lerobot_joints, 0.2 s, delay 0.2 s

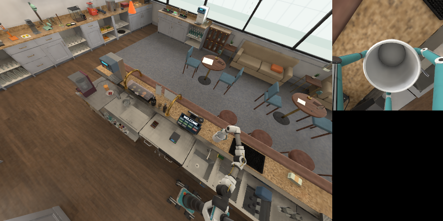R joints 93 106 -77 48 -104 97 20, 159 -900 173, 1 -8 -100, -19 98 -8, 118, tips 0 -57 199, 63 39 199, -55 36 200. Torso joints 518. Base. Camera 627 84 1662, 23 -49 -84, -83 -55 9
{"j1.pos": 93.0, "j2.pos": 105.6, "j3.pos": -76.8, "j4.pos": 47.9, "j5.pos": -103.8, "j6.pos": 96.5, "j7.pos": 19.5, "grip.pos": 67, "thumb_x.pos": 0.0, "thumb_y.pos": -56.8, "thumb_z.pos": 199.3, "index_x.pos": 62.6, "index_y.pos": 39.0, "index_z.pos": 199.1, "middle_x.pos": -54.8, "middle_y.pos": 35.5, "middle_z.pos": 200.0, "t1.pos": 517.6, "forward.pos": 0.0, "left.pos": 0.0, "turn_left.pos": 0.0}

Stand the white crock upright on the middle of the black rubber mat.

{"j1.pos": 93.0, "j2.pos": 105.7, "j3.pos": -76.4, "j4.pos": 47.7, "j5.pos": -104.0, "j6.pos": 96.8, "j7.pos": 19.2, "grip.pos": 59, "thumb_x.pos": 2.0, "thumb_y.pos": -29.1, "thumb_z.pos": 197.2, "index_x.pos": -5.5, "index_y.pos": 9.1, "index_z.pos": 188.1, "middle_x.pos": 3.6, "middle_y.pos": 14.7, "middle_z.pos": 189.1, "t1.pos": 517.8, "forward.pos": -17.7, "left.pos": -2.7, "turn_left.pos": -0.1}
